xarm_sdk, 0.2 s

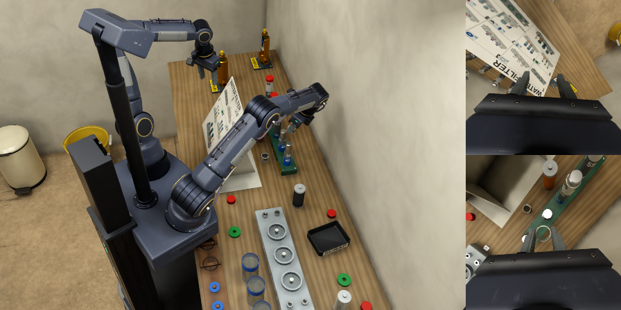R 615 -55 195, -12 35 -93, 95 32 0, 31. L 417 244 347, 8 2 -100, -26 97 0, 56. Base. Camera -315 -980 1416, 39 56 -73, 81 -58 -2
right.set_servo_cartesian([614.5, -55.1, 194.6, -179.8, -21.8, 108.8])
right.set_gripper_position(237)
left.set_servo_cartesian([416.5, 243.9, 347.3, 179.9, 4.5, -165.0])
left.set_gripper_position(435)
base.move(0.0, 0.0, 0.0)

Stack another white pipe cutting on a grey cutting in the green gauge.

right.set_servo_cartesian([619.9, -33.2, 190.7, -180.1, -22.1, 109.8])
right.set_gripper_position(1)
left.set_servo_cartesian([362.3, 264.4, 364.5, 180.0, 2.8, -163.0])
base.move(0.1, 0.3, 0.0)
